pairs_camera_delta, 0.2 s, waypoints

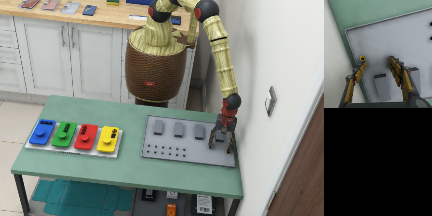R 288 186 1739, -9 78 62, -96 -22 14, 75. Base. Camera 1220, 9 -78 -62

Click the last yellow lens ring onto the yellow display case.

position x=+2 y=-16 z=-12 rotation rx=+0.0 ry=+0.8 rz=+0.6 | base forward=+1 left=-1 turn_left=+0.0
